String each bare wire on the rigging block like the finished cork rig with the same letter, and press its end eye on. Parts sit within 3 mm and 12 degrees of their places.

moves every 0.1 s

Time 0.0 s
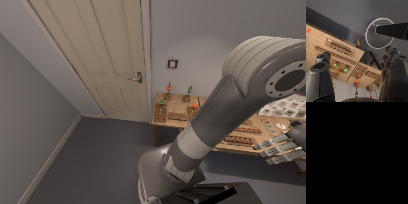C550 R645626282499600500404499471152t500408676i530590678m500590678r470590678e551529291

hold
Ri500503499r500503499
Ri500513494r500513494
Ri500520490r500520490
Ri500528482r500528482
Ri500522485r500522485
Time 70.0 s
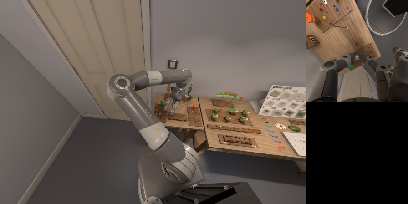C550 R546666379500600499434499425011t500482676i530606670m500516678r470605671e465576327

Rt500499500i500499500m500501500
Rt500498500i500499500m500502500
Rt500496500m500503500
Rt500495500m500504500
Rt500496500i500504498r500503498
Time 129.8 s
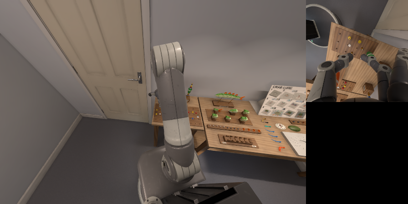C550 R513686395500600500480501598021t500477676i530619662m500521678r470624657e511545327

R481533506501495501500
R490535504
R498531502501499500500
R500523500501500500500
R500513499
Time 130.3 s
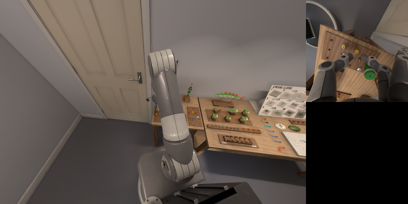C550 R509702397500600500477500597021t500477676i530619662m500521678r470624657e507554337

R500507499
R500505499
R500504500
R500502500
hold
hold
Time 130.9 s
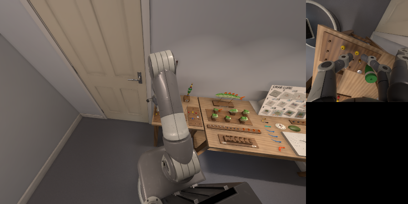C550 R509704397500600500477499597021t500477676i530619662m500521678r470624657e507556338

R499502500
R499506500
R500509500
R501510500
R501510500
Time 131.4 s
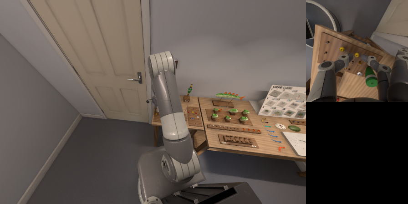C550 R509707396500600500477500597021t500477676i530619662m500521678r470624657e507558340

R500509501
R500506501
R500503500
hold
hold
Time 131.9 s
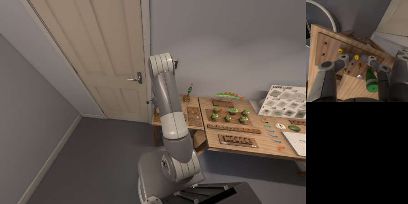C550 R509710397500600500477500597021t500477676i530619662m500521678r470624657e507560342

hold
Rt500504500m500495500
hold
Rt500504500m500495500
Rt500504500m500495500
Rt500504500m500495500
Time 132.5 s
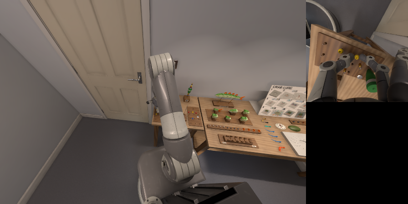C550 R509710397500600500477499597012t500481676i530619662m500516679r470624657e507560341

Rt500501500m500497499
Rt500503499i500502498m500494497r500497503
Ri500499500r500494505
Rt500505498i500498502m500493497r500492506
Ri500499501m500493498r500493505
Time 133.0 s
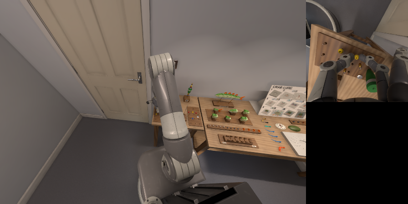C550 R509710397500600500477499597011t500481676i530614666m500515678r470617663e507560341

Ri500500499r500492506
Ri500499500r500492505
Rr500492505
R500499500i500494504r500494504
R500497500i500493505r500496502
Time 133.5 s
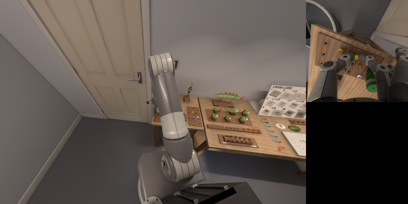C550 R509710397500600500477499597011t500481676i530611667m500515678r470607670e507560341

R500494500
R500492500
R500489500
R501485500
R501483499
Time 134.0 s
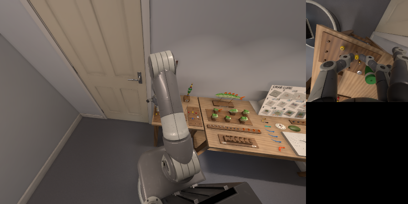C550 R509704397500600501477499597011t500481676i530606671m500515678r470605671e507556339

R501481499
R502477499
R503469499
R507465497
R513465496
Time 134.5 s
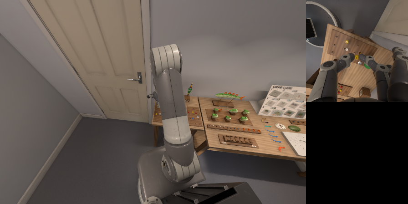C550 R512688396499600501477499597011t500481676i530606671m500515678r470605671e510548330

R518467495
R520468495
R520469494
R520470494
R520470494
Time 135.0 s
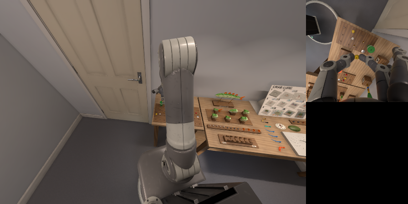C550 R521673393499600501477499597011t500481676i530606671m500515678r470605671e516538319

R520470493
R523473492
R529479490
R532485489
R534488489
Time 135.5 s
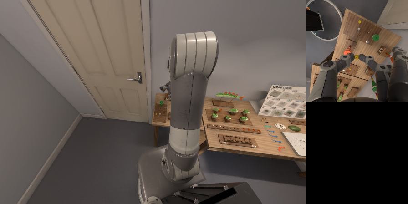C550 R537659387499600501477499597011t500481676i530606671m500515678r470605671e522532309

R535492489
R535497488
R536499488
R537499489
R537500489
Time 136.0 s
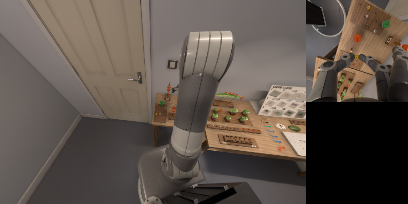C550 R557657381499600501477499597011t500481676i530606671m500515678r470605671e528531306

R537501488
R532502489
R525503492
R515504495
R506506498
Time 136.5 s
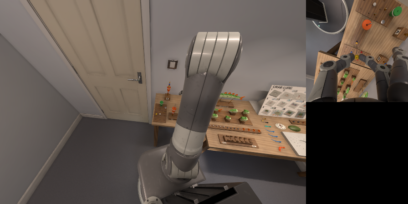C550 R571659377499600500477499597010t500481676i530606671m500515678r470605671e533531307

R501506500
R500505500
R499504500
R499503500
hold
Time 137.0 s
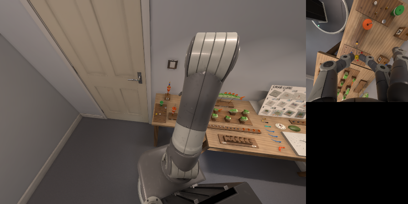C550 R570661377500600500477500597010t500481676i530606671m500515678r470605671e533532308

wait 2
R500500499
R500501499
R500503500
R500503500
R500504500
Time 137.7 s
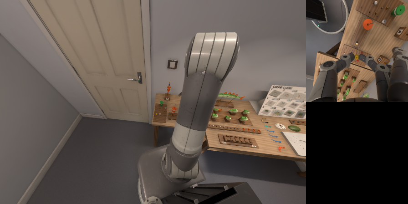C550 R570662376500600500477499597010t500481676i530606671m500515678r470605671e533532309

R500504499
R500504499
R500504500
R500505500
R500505499
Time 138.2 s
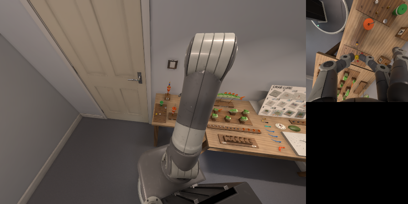C550 R571665376500600500477500597010t500481676i530606671m500515678r470605671e533533310

R500505499
R499504500
R499503500
hold
hold
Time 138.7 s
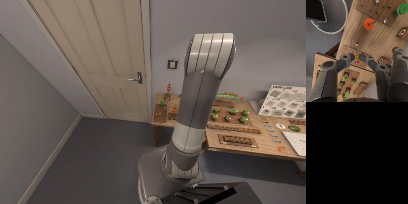C550 R570666376500600500477499597010t500482676i530606671m500515678r470605671e533533311

hold
Rt500502499m500497499
Rt500501500m500499500
Rt500498500m500502500
Rt500497500m500503500
Rt500496500m500504500
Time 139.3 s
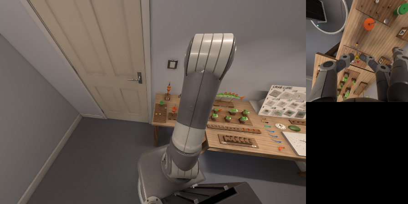C550 R570666376500600500477499597014t500480676i530606671m500517679r470605671e533533311

Rt500495500i500505497m500506500r500506497
Ri500511492m500504500r500511493
Rt500498500i500513491r500515490
Rt500499500i500511491r500512491
Ri500508493r500509493
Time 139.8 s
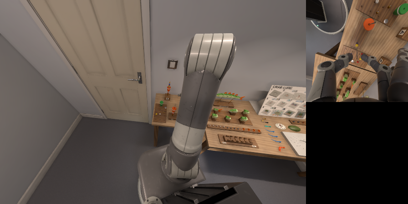C550 R570666376500600500477499597023t500476676i530619662m500522679r470619662e534533311

Ri500505495r500505496
Ri500504497r500503497
hold
Rr500501499
hold
